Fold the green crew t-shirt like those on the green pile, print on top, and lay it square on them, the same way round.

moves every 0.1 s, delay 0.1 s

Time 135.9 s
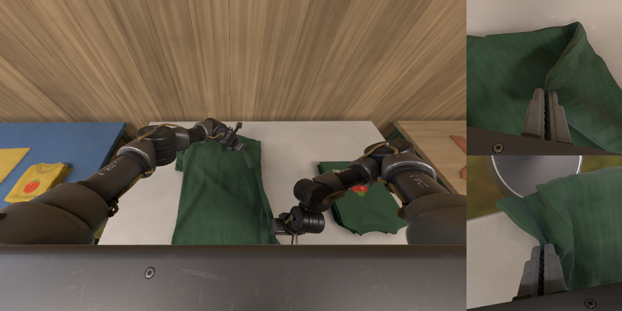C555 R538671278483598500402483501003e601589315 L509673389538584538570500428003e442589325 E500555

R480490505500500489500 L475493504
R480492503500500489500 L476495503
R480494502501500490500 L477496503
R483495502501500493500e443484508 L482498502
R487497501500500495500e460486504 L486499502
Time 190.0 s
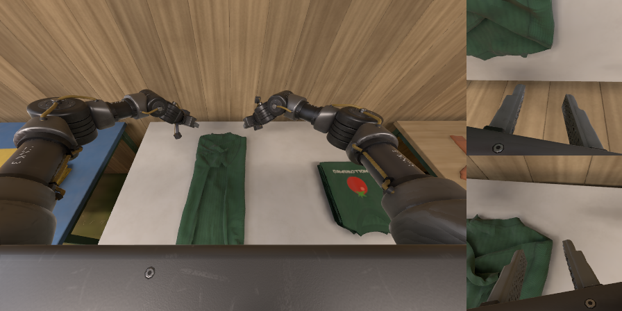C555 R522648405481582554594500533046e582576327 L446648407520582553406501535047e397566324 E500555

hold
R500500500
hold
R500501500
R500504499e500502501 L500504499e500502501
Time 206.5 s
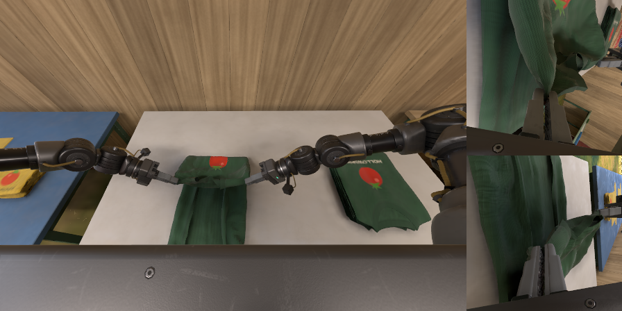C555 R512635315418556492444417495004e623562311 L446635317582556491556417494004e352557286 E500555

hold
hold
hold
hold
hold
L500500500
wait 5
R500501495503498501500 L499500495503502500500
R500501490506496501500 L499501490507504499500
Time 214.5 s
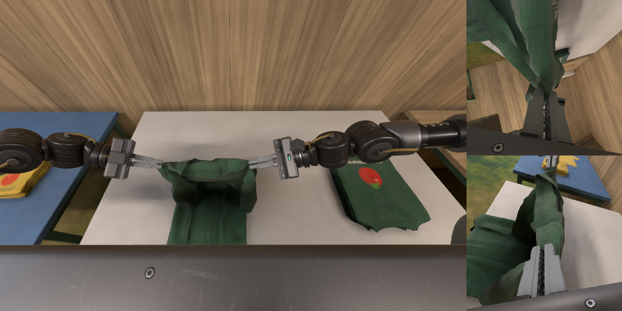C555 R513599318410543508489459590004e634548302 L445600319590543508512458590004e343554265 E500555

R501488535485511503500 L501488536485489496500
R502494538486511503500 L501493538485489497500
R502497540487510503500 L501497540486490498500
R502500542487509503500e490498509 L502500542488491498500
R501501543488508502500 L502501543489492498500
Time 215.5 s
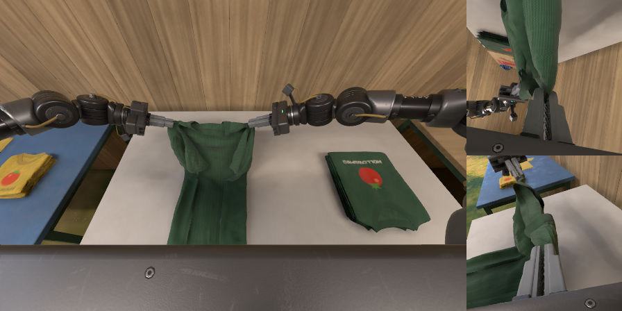C555 R515597358410540518520502598004e625548311 L447598359590540516482501598004e355555292 E500555

R501505525495504501500 L500504525494495499500
R500502512 L500502512
R500500503499501500500 L500501503
hold
hold
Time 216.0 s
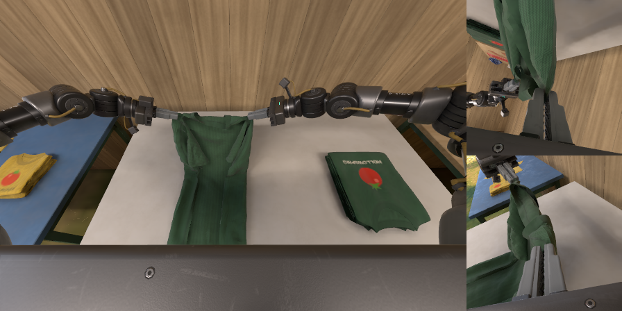C555 R515599366411540519525508597004e622549313 L447599368590540519476508597004e358556296 E500555

R501500500
hold
hold
hold
hold
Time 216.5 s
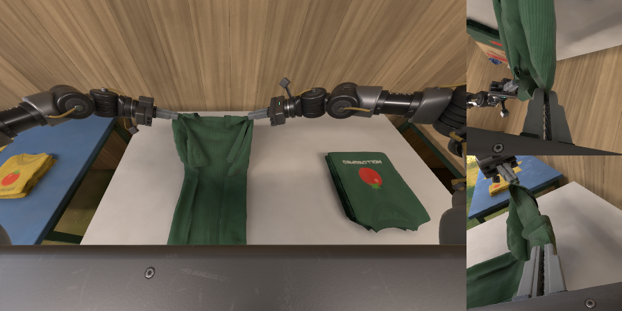C555 R515599366411540519525508597004e623549312 L447599368590540519476508597004e358556296 E500555

R500500500
hold
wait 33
R500500504499501500500 L500500505499499500500
R500501509498502500500 L500500510498498500500
R501501516497503500500 L500501516497496500500
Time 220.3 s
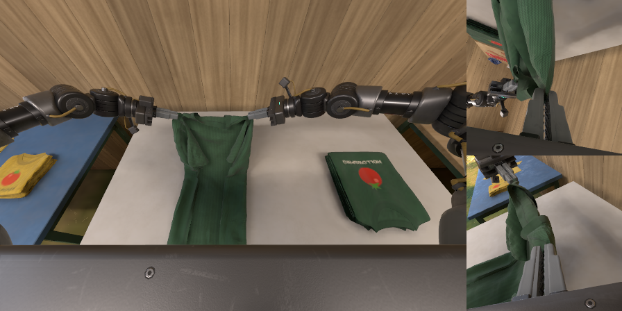C555 R515599368411541520526509596004e622549313 L447599370589540519475509597004e359556297 E500555

R501502521497504501500 L501501520497495499500
R501501523497505501500e491500507 L501502522497495499500
R501501522496505501500 L501501522497495499500
R500500518497505501500 L500501519497495499500
R500501513498504500500 L500500513
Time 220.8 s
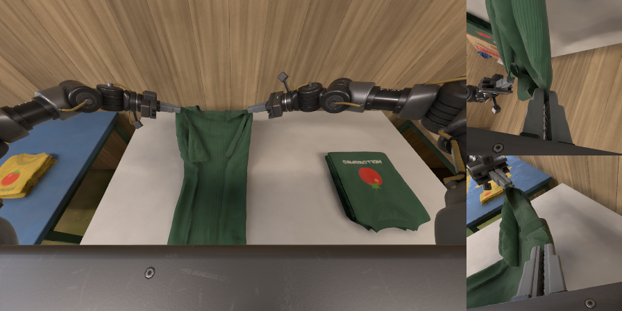C555 R515600378412541524533516593004e618550316 L448600380588540524468515594004e363558302 E500555

R501500507499502500500 L500500507498498500500
hold
hold
hold
hold
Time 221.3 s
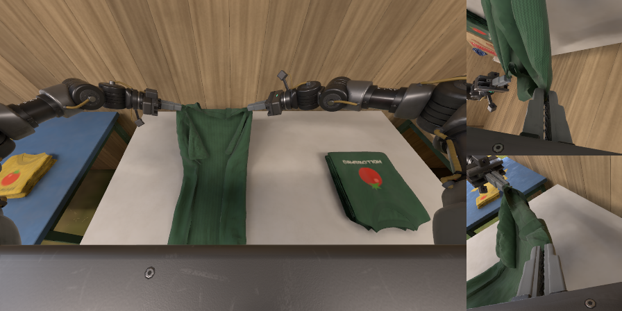C555 R516600380412541525534516592004e617550316 L448600382588541525466516593004e364558303 E500555

hold
R500500500
hold
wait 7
R500500502 L500500502
R500500505500501500500 L500500505
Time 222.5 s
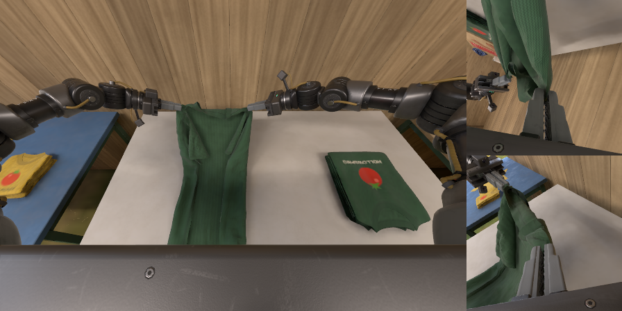C555 R516600380412541525534516592004e617550317 L448600382588541525467516593004e365558303 E500555

R500500510 L500500510500499500500
R500500512500501500500 L500500512
R500501511500501500500 L500500511
R500501508 L500500508500499500500
L500500504
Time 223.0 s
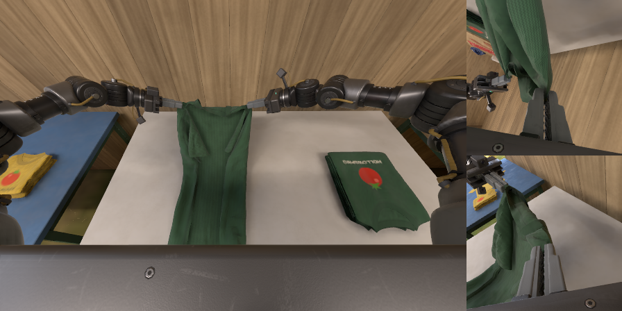C555 R516600385413541527536516592004e614551318 L448600386588541525466516593004e367558306 E500555

hold
hold
hold
hold
hold
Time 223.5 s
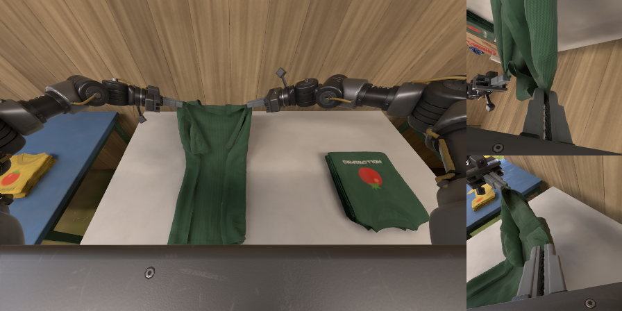C555 R516600386413541527536516592004e614551318 L448600387588541526465516592004e368558306 E500555

hold
hold
hold
hold
hold
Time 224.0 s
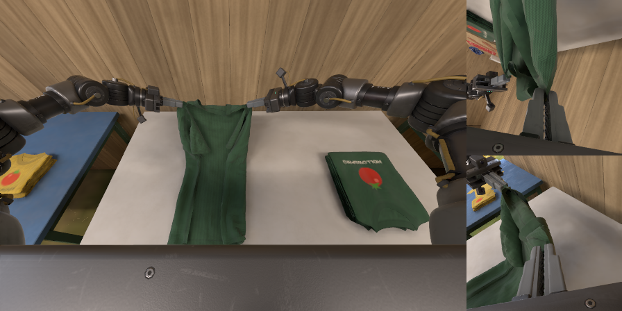C555 R516600386413541527536516592004e614551318 L448600387588541526465516592004e368558306 E500555

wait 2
R501498497497501501500 L500498497497499499500
R501496494493502502500 L500497494493497498500
R500494490488504503500 L499495490488496497500
R500493487484505503500 L499493486484495496500
R500493484483505504500 L499492484483495496500e492494493
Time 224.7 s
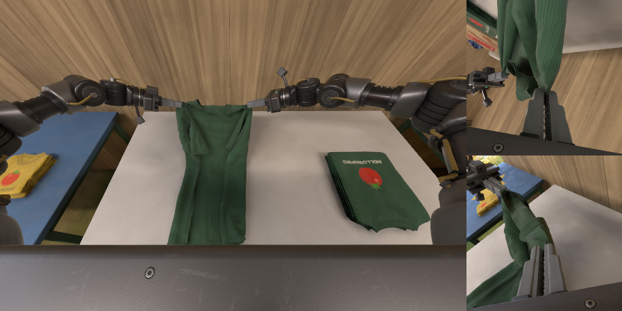C555 R515598382412542525539531587004e616551317 L447598384588541524462531587004e366558304 E500555

R500493483482505504500e508497495 L499493483482495496500
R499494482482505504500 L499493482482495496500
R500493482482505504500 L499494481482495495500
R500494481483505504500 L498494481483495495500
R499494481483505504500 L499495481483495496500
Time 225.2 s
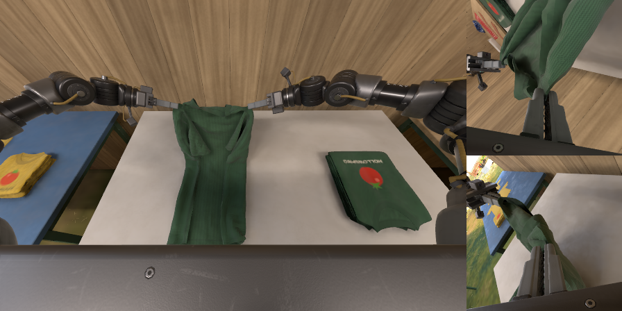C555 R515594373411542520543558569004e621549314 L447594375589542520458558570004e361556300 E500555

R499495480483505504500e508498495 L499495480482495496500
R499495480483505504500 L499495479483496496500
R500496479488503503500 L498495479488498497500
R500497478495499502500 L499497479495501498500
R499497477504495500500 L499497478504504500500
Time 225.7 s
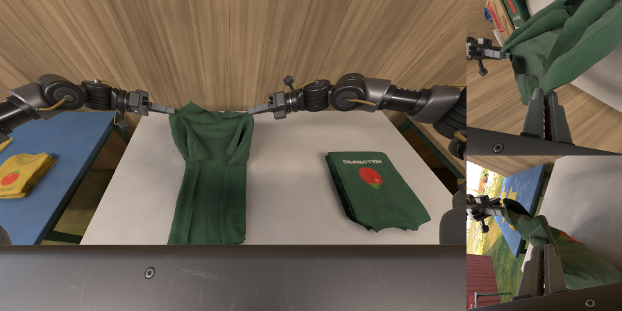C555 R515592363410541516543574551004e625550311 L446593365590541515458574552004e357557294 E500555

R499497477512492499500 L499497477512508501500
R499497476515490498500 L498496476516510502500
R499497475516490498500 L498497475516510502500
R499497474516490498500 L498497474516510502500
R499498474516491498500 L499498474515509502500
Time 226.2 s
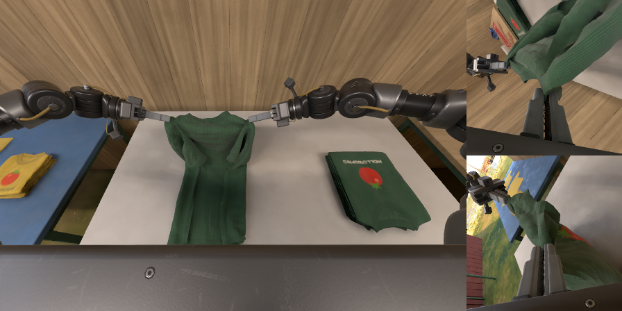C555 R514591351409540512535558573004e629549307 L445591352591540511465557574004e352556286 E500555

R499498478513492498500e506494496 L499499478513508502500
R500499484509494499500e505494497 L499500483509506501500
R500499492505496500500 L499500491505504501500
hold
hold
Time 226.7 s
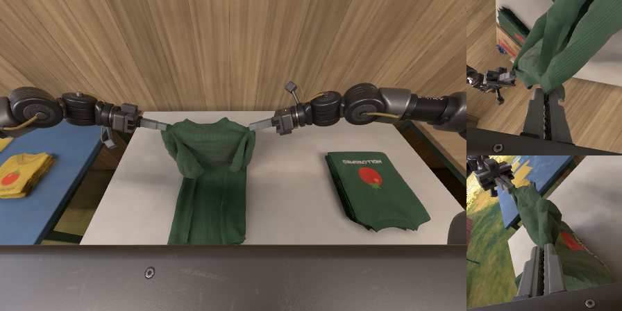C555 R514591344409540509529546584004e631548306 L445591345591541509471546584004e349555282 E500555

R500500500
hold
hold
hold
hold
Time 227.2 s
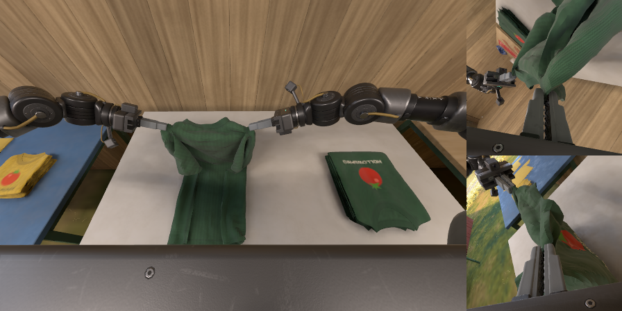C555 R514591344409540509529546584004e630548306 L445591345591541509471546584004e349555282 E500555

hold
hold
hold
hold
hold
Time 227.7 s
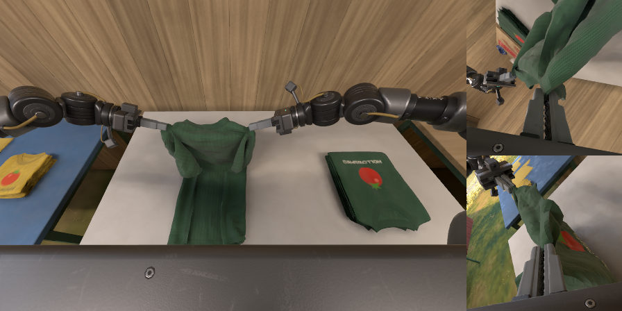C555 R514591344409540509529546584004e630548306 L445591345591541509471546584004e349555282 E500555

hold
hold
hold
hold
hold
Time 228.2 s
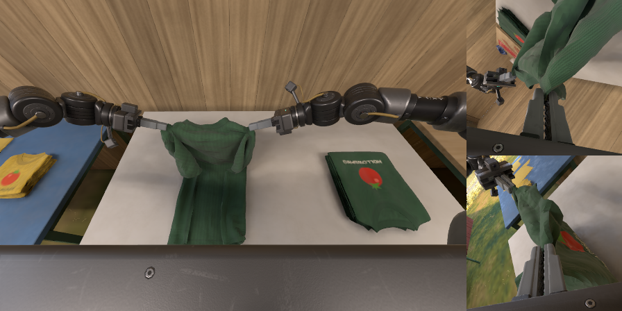C555 R514591344409540509529546584004e630548306 L445591345591541509471546584004e349555282 E500555

hold
hold
hold
hold
hold
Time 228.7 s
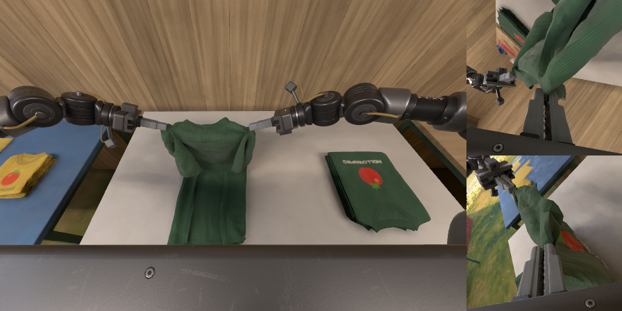C555 R514591344409540509529546584004e630548306 L445591345591541509471546584004e349555282 E500555

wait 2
R500502495504498499500 L500502495504502500500
R500505490507496499500 L500505490507504501500
R499510484512493498500 L499510483512507502500
R499513479515491498500 L499513479515509502500
R499515477516490498500 L499515477517511502500
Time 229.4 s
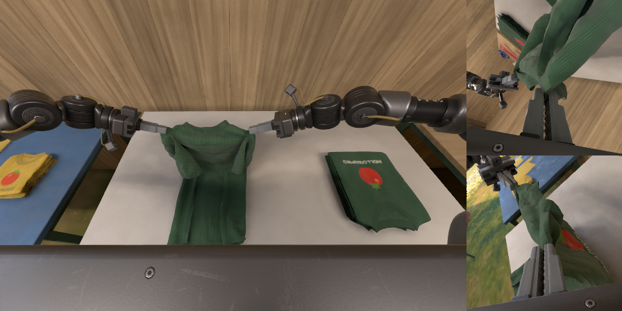C555 R513594340409541508524535590004e631549305 L444594341591541508477535591004e348556278 E500555

R499515476517490498500 L500515477517511502500
R499516477517490498500 L499516477517511503500
R500517476517490498500 L499517476516510503500
R500518475516489498500 L499518475517510502500
R499519474516489497500e500506500 L499519474517511502500e496499489
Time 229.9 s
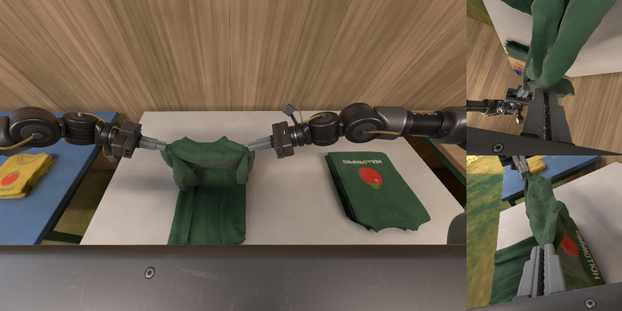C555 R513602328410543504508507599004e633554303 L444602329590543503493506600004e346557273 E500555

R499520475517489498500e498506501 L499520474516511502500
R499521473517489498500e498510500 L499521474516511502500
R499523473516489498500 L499523473516511502500
R499523472516489498500 L499524472517511503500
R500525472516489498500 L499525472517511503500
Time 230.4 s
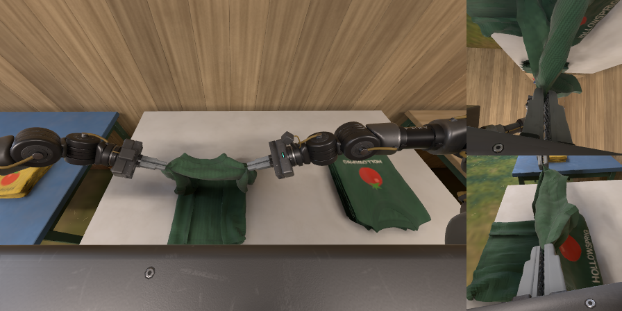C555 R512612315411546500489478597004e632559303 L443613316589546499512478597004e344558268 E500555

R500525472517489498500 L499525472516511502500
R499524472517489498500 L499524473516512502500
R499524473516489498500 L499524473517512502500
R500523474516489498500 L500523474517511502500
R500522475517489498500e496517498 L499523475517511502500
